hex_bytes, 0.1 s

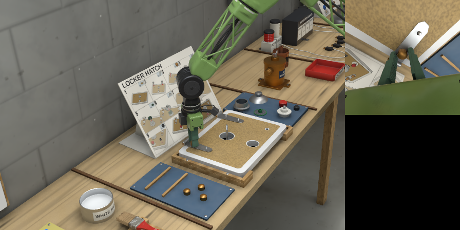R 15 930 1455, 1 100 -1, 27 -1 -96, 28. Base. Camera 979, -3 48 87, 100 7 0

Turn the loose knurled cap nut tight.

8017FC8028008075EFBB6800800800
